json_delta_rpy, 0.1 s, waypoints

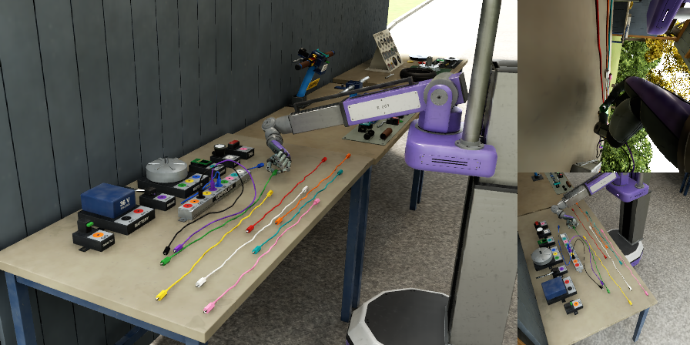R 622 88 30, 23 78 -59, -94 33 7, 0, tips 17 35 103, 19 60 104, 7 32 74, -8 30 67, -17 31 59. Base. Camera 110 1986 805, 27 -89 -37, -96 -29 1

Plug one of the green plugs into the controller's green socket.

{"arm": {"position": {"x": 2.2, "y": 2.0, "z": 12.4}, "rotation": {"roll": 1.5, "pitch": -1.0, "yaw": -2.6}, "thumb": {"thumb_x": 0.5, "thumb_y": 10.0, "thumb_z": -5.0}, "index": {"index_x": 1.7, "index_y": -9.8, "index_z": -5.0}, "middle": {"middle_x": 0.0, "middle_y": 0.0, "middle_z": -3.0}, "ring": {"ring_x": 0.2, "ring_y": 0.1, "ring_z": -3.6}, "little": {"little_x": 1.0, "little_y": 0.1, "little_z": -0.6}}, "base": {"forward": -0.1, "left": -0.3, "turn_left": 0.0}}
